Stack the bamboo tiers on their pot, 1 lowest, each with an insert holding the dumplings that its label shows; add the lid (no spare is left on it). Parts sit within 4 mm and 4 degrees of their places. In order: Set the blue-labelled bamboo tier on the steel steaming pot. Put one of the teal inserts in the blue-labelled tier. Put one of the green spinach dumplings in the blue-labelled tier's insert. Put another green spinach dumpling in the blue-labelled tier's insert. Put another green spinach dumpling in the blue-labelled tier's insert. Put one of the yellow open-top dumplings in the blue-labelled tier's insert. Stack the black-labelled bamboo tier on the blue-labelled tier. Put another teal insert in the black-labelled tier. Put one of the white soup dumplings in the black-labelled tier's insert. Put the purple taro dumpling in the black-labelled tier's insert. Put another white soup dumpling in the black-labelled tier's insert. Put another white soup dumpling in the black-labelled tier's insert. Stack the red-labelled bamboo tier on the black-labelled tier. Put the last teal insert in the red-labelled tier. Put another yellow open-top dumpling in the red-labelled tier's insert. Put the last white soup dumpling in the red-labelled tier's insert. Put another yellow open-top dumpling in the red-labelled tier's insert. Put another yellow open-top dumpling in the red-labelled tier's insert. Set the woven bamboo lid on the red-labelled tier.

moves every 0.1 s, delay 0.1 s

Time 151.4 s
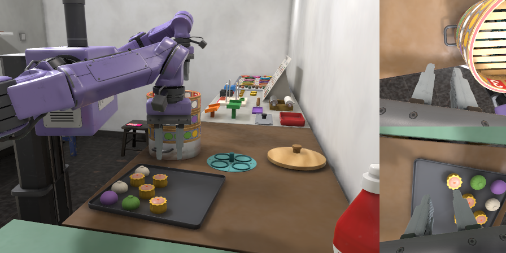C516 R491565421499600499400499497034e425524372 L492540570500600499444499417028e440506633

R532516558 L477524554
R532516558e562474529 L477526553
R532516558e561479535 L478525550
R531516558e559486540 L480524545
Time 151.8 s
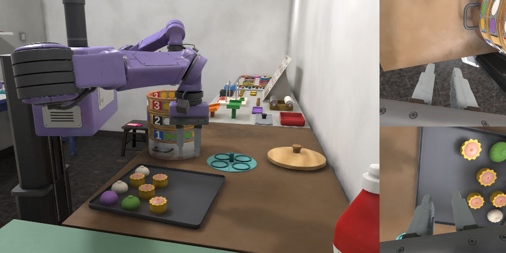C516 R502571441500600499400500497031e446512378 L485548589500600499444499417028e424521640

R532516558e555489543 L485518535
R532516558e552494547 L489512524
R532516558e547498548 L495506513
R532516558e544502552
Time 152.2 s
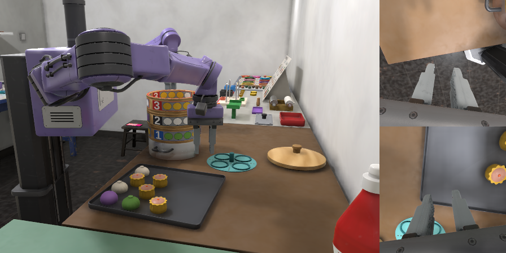C516 R512577460500600499400500497031e466507393 L479554602500600499444499417028e412533639

R532516558501501500500e539506553 L500501502501500500500
R532516558e536510557
R532516558e531513558
R531516558e526514560
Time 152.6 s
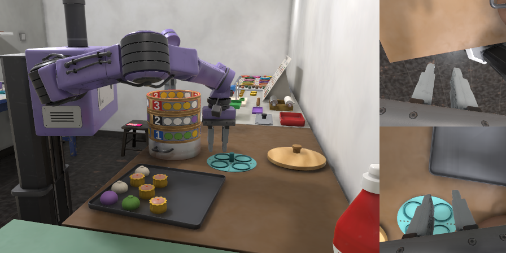C516 R523582480499600499400499498031e480509411 L479555603500600500444500417028e411534639

R530514555e520515558
R527513550e515515555
R521510538e509513542
R514507526e505510529 L499500499
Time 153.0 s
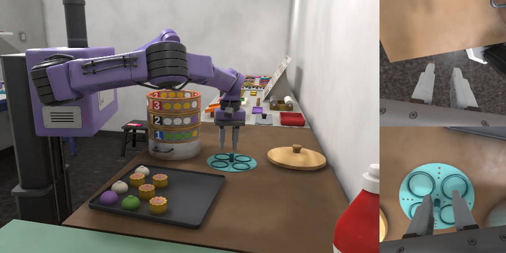C516 R534587499499600500400499498031e488514431 L479555604500600500444500417028e411534639

R508504514
hold
hold
hold
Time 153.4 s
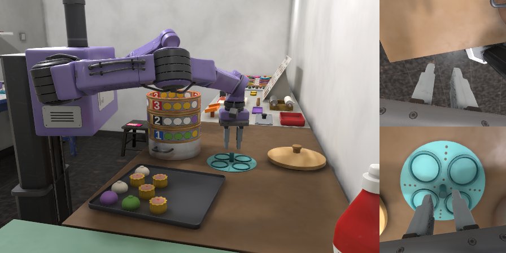C516 R538590506499600500400499498031e490516439 L478555603500600500444500417028e410534639

hold
R500510500500501499500
R499520500
R499527500
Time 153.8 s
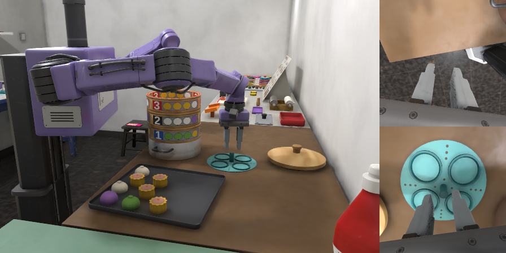C516 R538591506500600500400500499031e490517439 L478555603500600500444500417028e410534639

R500525499
R500518500
R500511500
R499505500
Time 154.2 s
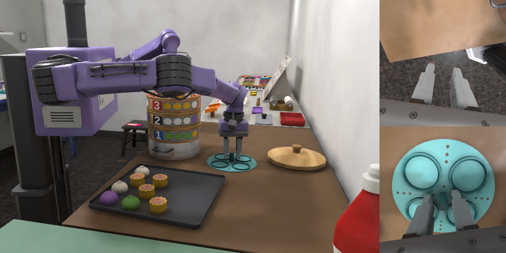C516 R538599506500600500400500499031e490520440 L478555603500600500444500417028e410534639

hold
hold
R500500500500500500497
hold
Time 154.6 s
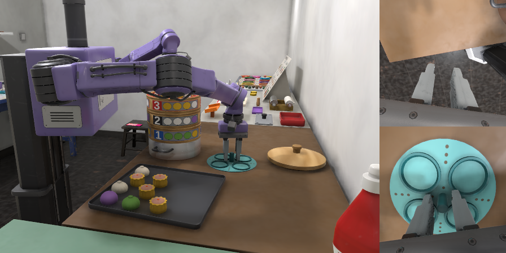C516 R537600506500600500400500499031e490521440 L478555603500600500444500417028e410534639

R500500500500500500497
R500500500500500500497
R500500500500500500497
R500500500500500500497
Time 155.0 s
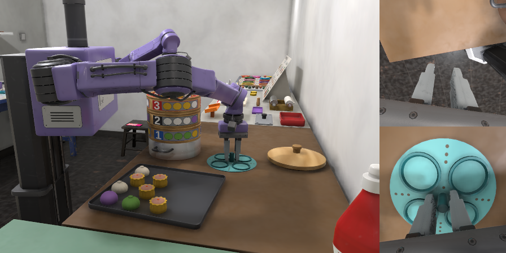C516 R537600506500600500400500499024e490521440 L478555603500600500444500417028e410534639

R500500500500500500497
R500500500500500500497
R500500500500500500497
R500500499500500500497
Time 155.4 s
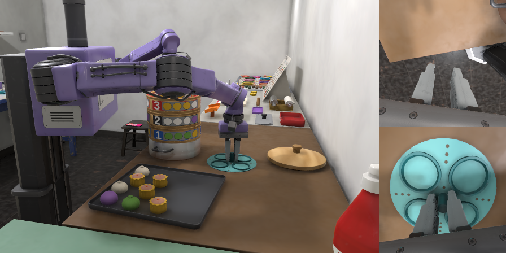C516 R538600506500600500400500499018e490521440 L478555603500600500444500417028e410534639

R500500499500500500497
R500500499500500500497
hold
R500500500500500500497
R500498500
R500489500e500498498
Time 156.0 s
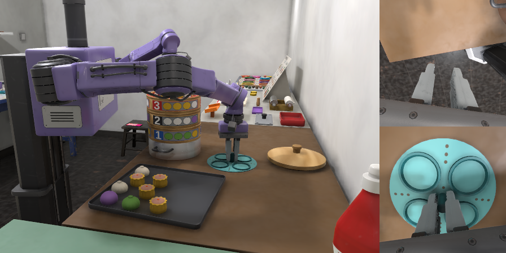C516 R538600506500600500400500499015e490521440 L478555603500600500444500417028e410534639

R500477500e499491496
R499465500e498483495
R499455500e498479496
R499446500
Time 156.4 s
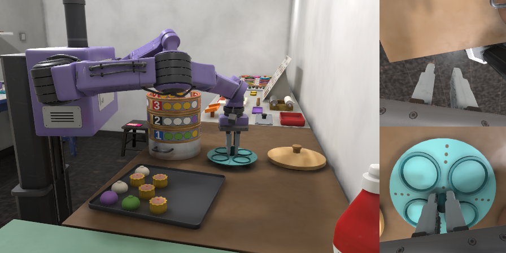C516 R537592506501600500400501499015e490518439 L478555603500600500444500417028e410534639

R500437500
R500432500
R500430500e492468502
R500430500e491470504
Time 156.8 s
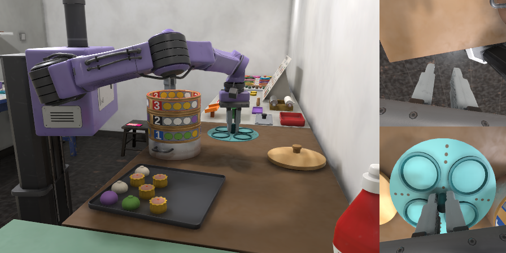C516 R537571506501600500400501499015e488508438 L478555603500600500444500417028e410534639

R499430501e491472507
R494432503e489470509
R487436507500501500500e488470509
R473445513500502500500e486470507
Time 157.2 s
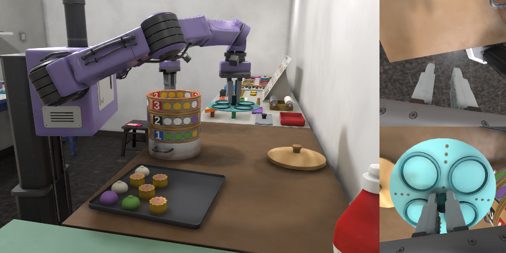C516 R537547506500600500400500499015e485498440 L478555603500600500444500417028e410534639

R460454520500503500500e485470506
R448468526499503500500e484472505
R442479529500504500500e485475505
R439492531500504501500e486479506
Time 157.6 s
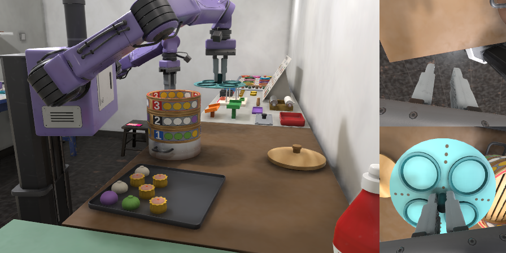C516 R523532513501600500400501502015e480487442 L478555603500600500444500417028e410534639

R439500531500505501500e487482508
R441508530500504501500e489485511
R447513527500504501500e491489511
R460516520e496495509
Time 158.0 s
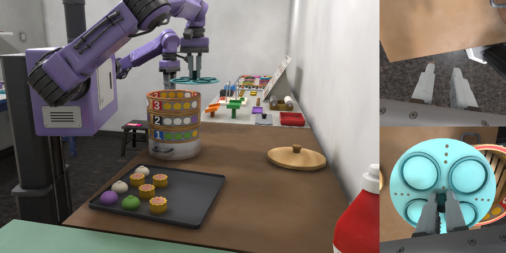C516 R503532524501600500400501507015e475480444 L478555603500600500444500417028e410534639

R475516512
R489511505500501500500
hold
R499502500
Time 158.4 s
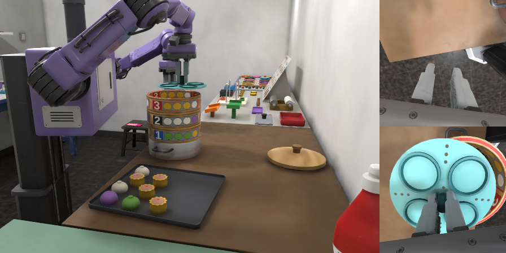C516 R494537528501600499400501509015e474479447 L478555603500600500444500417028e410534639

hold
hold
R491503505
R483506509501500501500
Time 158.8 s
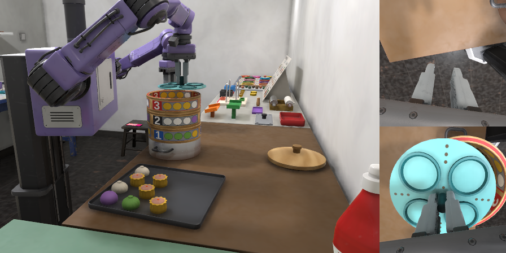C516 R494537528501600499400501510015e474479447 L478555603500600500444500417028e410534639

R478510512
R480512510
R487516506
R494522503e506508503
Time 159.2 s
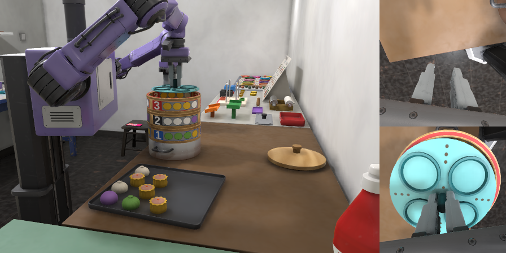C516 R487540532500600500400500510015e473479449 L478555604500600500444500417028e410534639

R499529500e509512502
R500533500e510514502
R500531500e509512502
R500525500e507510502
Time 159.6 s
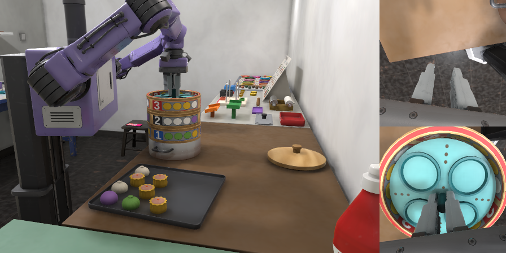C516 R487550533500600500400500510015e476482450 L478555603500600500444500417028e410534639

R500516500
R500510499
R500505499
R500502499500500500514
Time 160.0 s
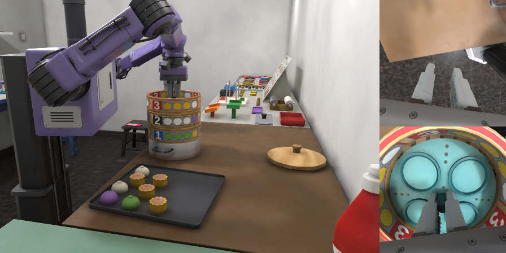C516 R486556533500600500400500510015e478484451 L478555603500600500444500417028e410534639

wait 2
R500500500
R500499500
R500494500
R500485500
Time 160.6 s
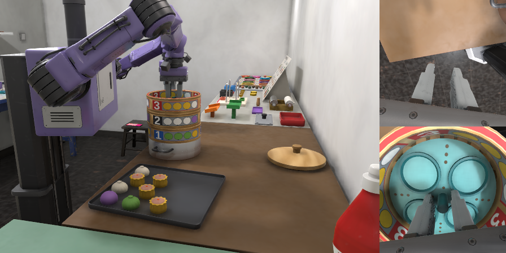C516 R487556532500600500400500510029e478485451 L478555603500600500444500417028e410534639

R500472500
R499462500e491487497
R499463500
R499471499
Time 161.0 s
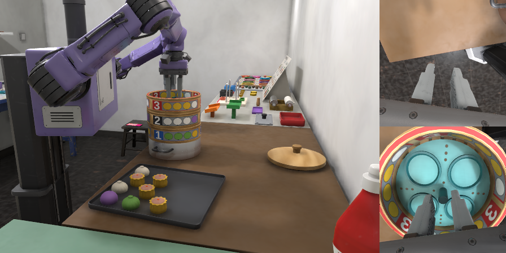C516 R487549533500600500400500510029e476481450 L478555603500600500444500417028e410534639

R500484499
hold
hold
hold
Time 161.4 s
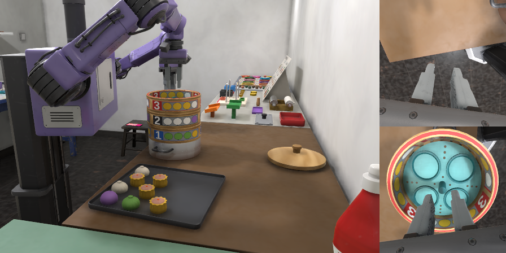C516 R486541532500600500400500510029e474479449 L478555603500600500444500417028e410534639

R500500500 B499500500
B490500500
B475500500
B460500500
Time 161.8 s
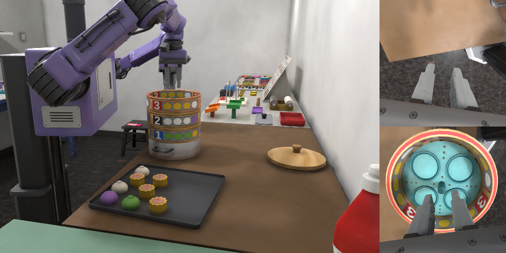C516 R485541532499600500400499510029e473479450 L477556603499600500444499417028e409534639

B453500500
B455500500
B466500500
B483500500
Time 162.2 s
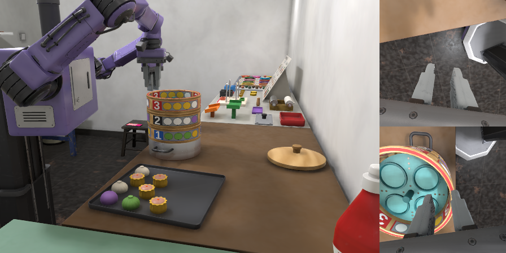C516 R465540532500600500400500510029e456479449 L457555603500600500444500417028e393534639

hold
hold
hold
hold
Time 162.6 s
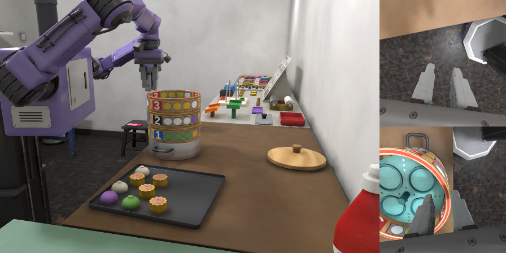C516 R465541532499600500400499510029e451479449 L457556603499600500444500417028e388534639

hold
hold
hold
hold
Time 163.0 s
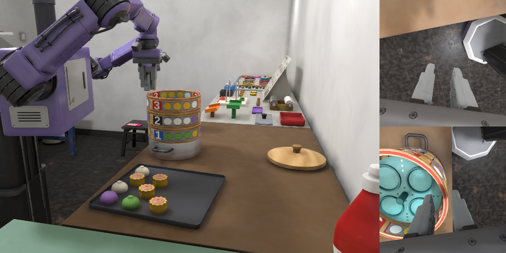C516 R464541532500600500400500510029e451479449 L456555603500600500444500417028e388534639

R502497494500500500525
R502492486
R505487470
R510487455500499500500e497497459
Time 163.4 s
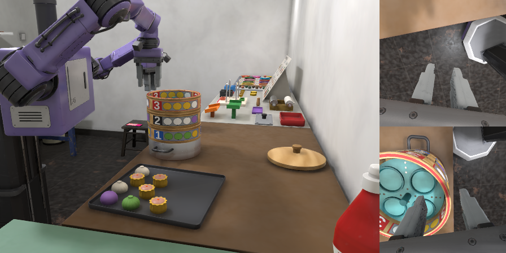C516 R465540530500600500400500510054e451478448 L456555603500600500444500417028e388534639

R513493442e497502447
R515503436e497508442
R514515434e497515441
R514524436499499500500e496520443
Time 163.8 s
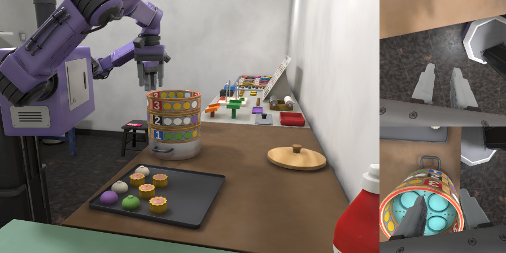C516 R469538511500600501400500509054e450478431 L456555603500600500444500417028e388534639

R513533440e496525447
R512539443e495528451
R512545446
R511548449
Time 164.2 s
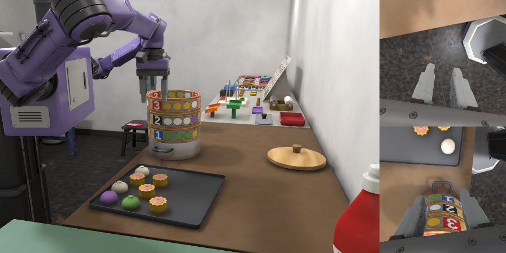C516 R473549490500600500400500508054e448486412 L456555603500600500444500417028e388534639

R510551452500499500500
R509553455e491537466
R509555457e490538469
R509555459499499500500e490537473
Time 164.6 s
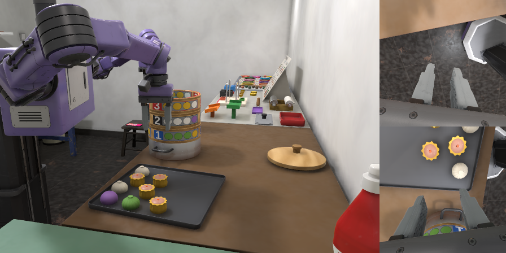C516 R477567474500600501400500507054e445498398 L456555603500600500444500417028e388534639

R508554463e489533476
R507550467
R505540475
R504528483
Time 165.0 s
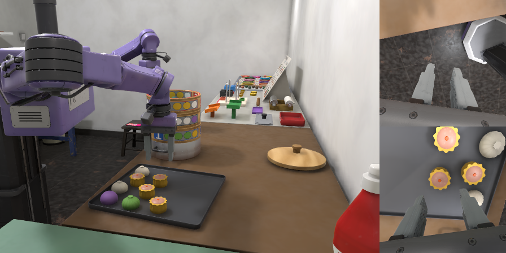C516 R480585461500600500400500506054e442510390 L456555603500600500444500417028e388534639

R502514492
R500506497
hold
hold
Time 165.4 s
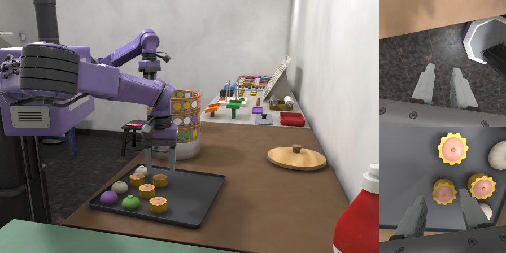C516 R480590458500600500400500506054e440513388 L456555603500600500444500417028e388534639

hold
R499510500
R499520500
R499527500
R500525500
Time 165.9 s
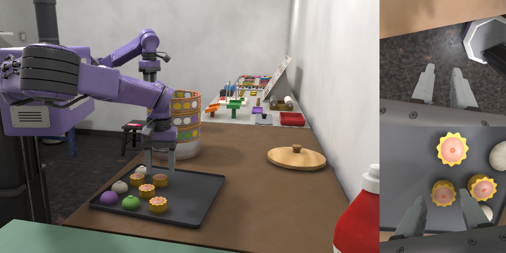C516 R480593458500600500400500506054e441514388 L456555603500600500444500417028e388534639

R500518500
R500511500
R500505500
hold
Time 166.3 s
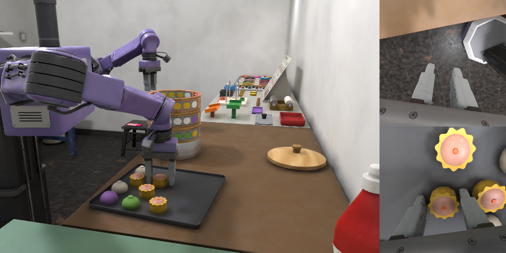C516 R480600458500600500400500506054e442517389 L456555603500600500444500417028e388534639

hold
R500500500500500500497
R500500500500500500496
hold
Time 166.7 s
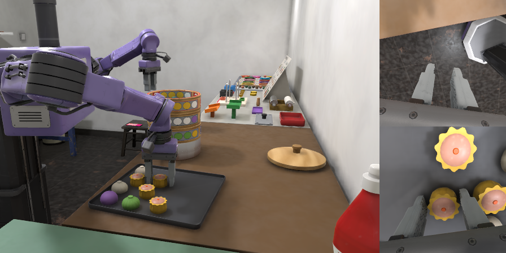C516 R480601458500600500400500506051e443517389 L456555603500600500444500417028e388534639

R499499500500500500497
hold
R500500500500500500497
R500500500
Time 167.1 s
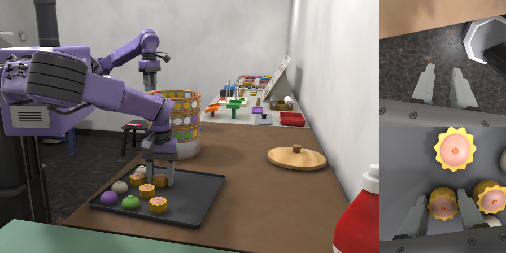C516 R480601458500600500400500506047e442517389 L456555603500600500444500417028e388534639

R500500500500500500497e499504498
hold
hold
R500500499500500500497
